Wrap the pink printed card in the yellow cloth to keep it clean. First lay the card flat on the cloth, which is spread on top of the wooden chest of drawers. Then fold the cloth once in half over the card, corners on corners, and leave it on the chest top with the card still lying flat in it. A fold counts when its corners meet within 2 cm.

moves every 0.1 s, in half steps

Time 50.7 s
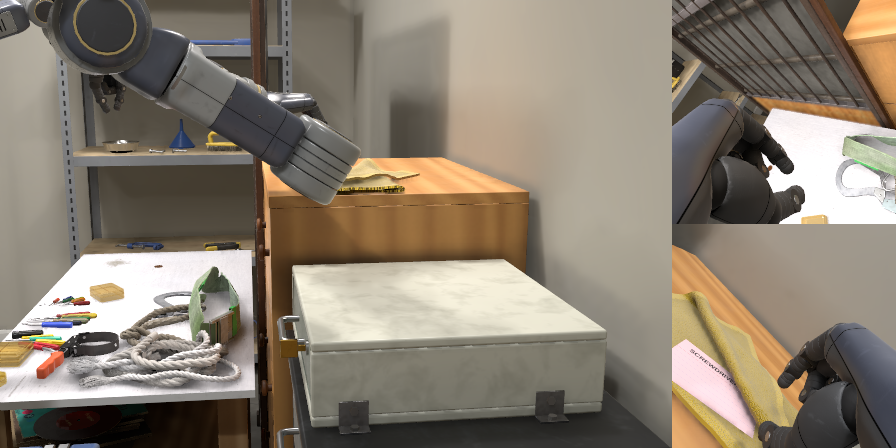C511 R493530574546585528569447550020t515522624i515571625m506543574r490540566l479539560e497526486 L386514639508599512446514417004t515467624i516440625m506457575r490460566l479461560e301493578

R477510582504508514500t500499500e465488580
R482516573504508514500e465490565
R485522565505508512500e467494553
R487528557504506511500e470496543
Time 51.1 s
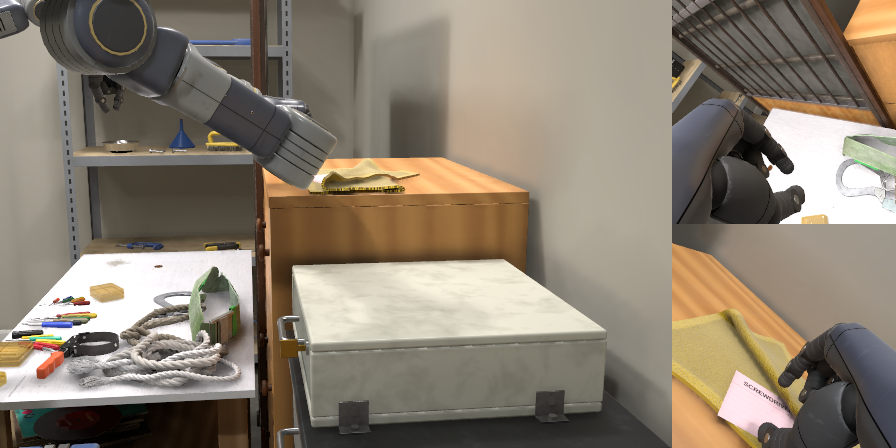C511 R488534591538588527577453543021t515522624i515572626m506543574r490540566l479539560e489524502 L386514639508599512446514417004t515467624i516440625m506457575r490460566l479461560e301493578

R489524542504504508500
R493516528503504505500
R497506513
hold
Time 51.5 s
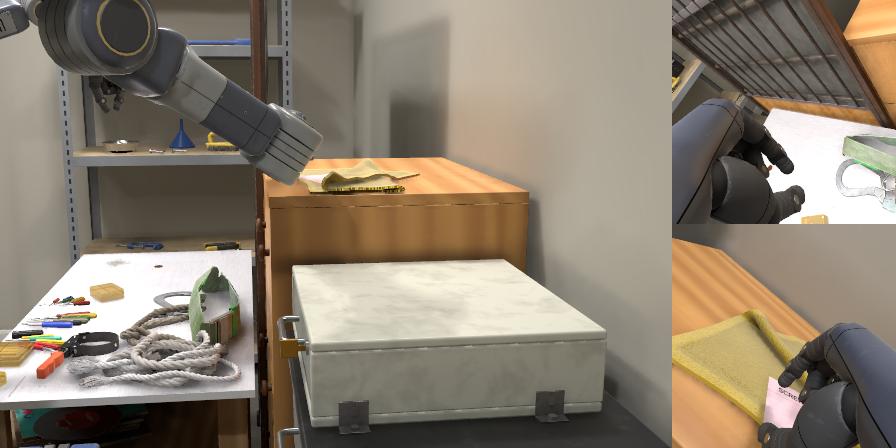C511 R486538599535590527580457541021t515522624i515572626m506543574r490540566l479539560e485523507 L386514639508599512446514417004t515467624i516440625m506457575r490460566l479461560e301493578

hold
hold
hold
R500500497
